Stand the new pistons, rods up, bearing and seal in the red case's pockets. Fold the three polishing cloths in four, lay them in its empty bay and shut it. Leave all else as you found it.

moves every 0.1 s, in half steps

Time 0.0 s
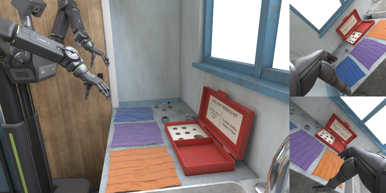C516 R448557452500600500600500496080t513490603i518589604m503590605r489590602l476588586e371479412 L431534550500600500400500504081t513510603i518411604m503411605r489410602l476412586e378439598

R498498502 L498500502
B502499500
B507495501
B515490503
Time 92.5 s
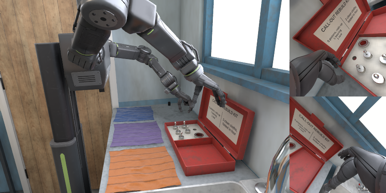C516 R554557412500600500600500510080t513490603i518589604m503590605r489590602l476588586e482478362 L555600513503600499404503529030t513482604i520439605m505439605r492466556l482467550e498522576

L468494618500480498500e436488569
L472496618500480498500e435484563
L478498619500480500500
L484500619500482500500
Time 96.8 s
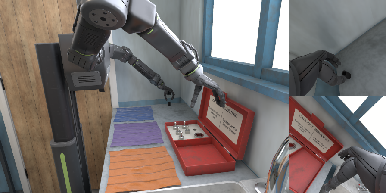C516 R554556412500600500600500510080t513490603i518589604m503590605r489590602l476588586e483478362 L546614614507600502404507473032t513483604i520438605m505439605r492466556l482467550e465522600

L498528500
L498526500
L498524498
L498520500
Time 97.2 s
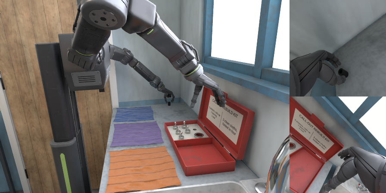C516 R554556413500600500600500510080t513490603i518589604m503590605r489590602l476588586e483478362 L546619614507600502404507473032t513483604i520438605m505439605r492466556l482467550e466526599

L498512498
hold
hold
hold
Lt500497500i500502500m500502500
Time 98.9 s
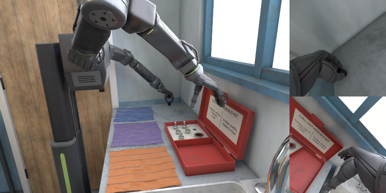C516 R554556412500600500600500510080t513490603i518589604m503590605r489590602l476588586e483478362 L546620614507600502404507473014t513475604i520449605m506448605r492466554l482467549e466527598

Lt500493498i499503499m500503499r500500497l500500498
Lt500492498i499504499m499504499l500500498
Lt500491498r500500498
Lm500505498r500500498l501499498
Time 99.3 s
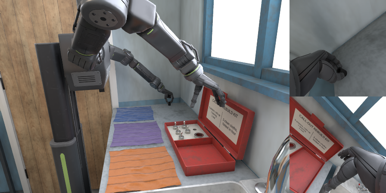C516 R554556412500600500600500510080t513490603i518589604m503590605r489590602l476588586e483478362 L546620614507600502404507473014t513474604i520449605m505448605r492466551l482467547e466527598

Li500505499r500500498
Lr500500498l500500498
Lt501490497r500500498l500500498
Lr500499498
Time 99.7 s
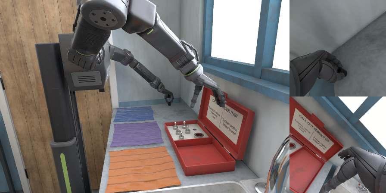C516 R554556412500600500600500510080t513490603i518589604m503590605r489590602l476588586e483478362 L546620614507600502404507473013t513475604i520450605m506448605r492466549l482466544e466527598

L498494500t501489497m499505498l500499499
L498484500l500499499
L498468500m500506498r500499499
L498450498i499505498
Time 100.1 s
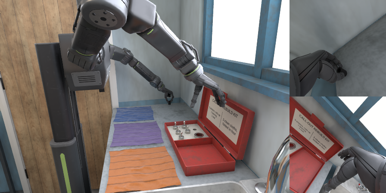C516 R554556413500600500600500510080t513490603i518589604m503590605r489590602l476588586e483478362 L546617614507600502404507473013t513474604i520449605m505448605r492465548l482465543e466526599

L496438498
L496432498
L497436486500504502500t501488496m499506497r499499499e483452511
L502444466500508502500e488466509
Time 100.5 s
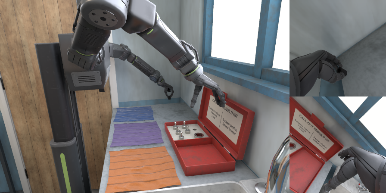C516 R554556413500600500600500510080t513490603i518589604m503590605r489590602l476588586e483478362 L546606613507600502404507474013t513474604i520450605m505448605r492464547l482465543e462519602

L507460440500514500500i498505498e492474504
L510476415500518500500
L513486395500520500500
L514492385500522500500
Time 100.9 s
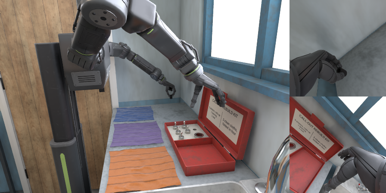C516 R554556413500600500600500510080t513490603i518589604m503590605r489590602l476588586e483478362 L548602599506600502402507484013t513474604i519449605m505448605r491464547l482465543e461516602

L516494381500524500500
L516494381500524500500
L516494379498524500500
L516494379498524500500e541508484
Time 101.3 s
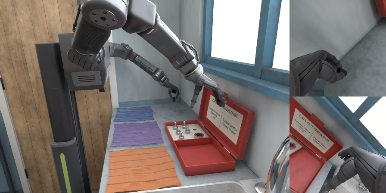C516 R554556412500600500600500510080t513490603i518589604m503590605r489590602l476588586e483478362 L551601578507600501400507498013t513474604i519449605m505448605r491464547l482465543e465517601

L516494379498526500500e545504482
L516494381500524500500e551504477
L516494381500524498500e551506475
L516494381500524498500
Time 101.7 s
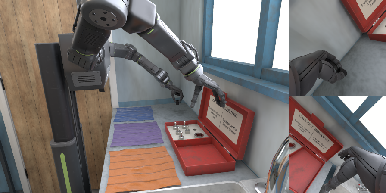C516 R554556412500600500600500510080t513490603i518589604m503590605r489590602l476588586e483478362 L553601560507600500401507510013t513474604i519449605m505448605r491464547l482465543e473518597

L516494381500524500500t500488497
L516494381498524500500
L516494381498524500500
L516494381500524500500e564506453
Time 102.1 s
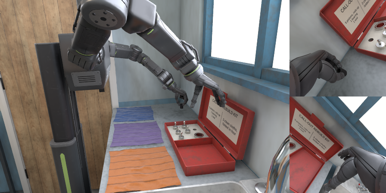C516 R554556412500600500600500510080t513490603i518589604m503590605r489590602l476588586e483478362 L557600537507600499404507526013t513474604i519449605m505448605r491464547l482465543e483520591

L516494383500524500500e567500446
L518496385500522500500
L522496387500520500500
L522498389498518500500
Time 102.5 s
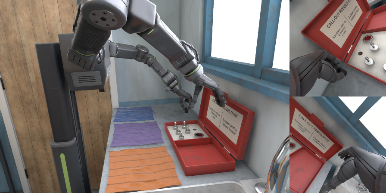C516 R554556412500600500600500510080t513490603i518589604m503590605r489590602l476588586e482478362 L560599518506600498408506538013t513474604i519449605m505448605r491464547l482465543e494521581

L522498391498516498500t499488496
L522498393500516498500e554504427
L521502403500514498500
L518508417500512500500
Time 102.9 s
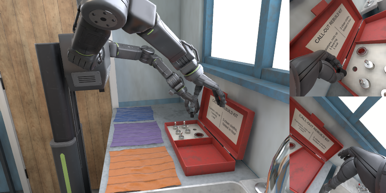C516 R554557412500600500600500510080t513490603i518589604m503590605r489590602l476588586e482479362 L564600500506600498412507546013t512474604i519449605m505448605r491464547l482465543e503522569

L511522441498510500500
L506536466
L503546486
L502552496
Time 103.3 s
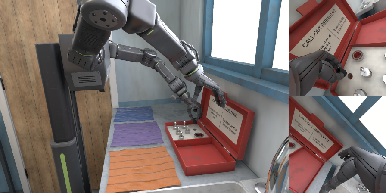C516 R554557412500600500600500510080t513490603i518589604m503590605r489590602l476588586e482479362 L566606493506600497413507549013t512474604i519449605m505448605r491464547l482465543e506526562

L500550500
L500542502
L498528502
hold
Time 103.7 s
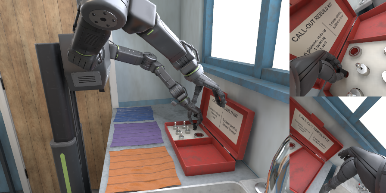C516 R554557412500600500600500510080t513490603i518589604m503590605r489590602l476588586e482479362 L566613493506600497413507549013t512474604i519449605m505448605r491464547l482465543e506532559

hold
hold
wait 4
Lt502488496i500505499m500507497
hold
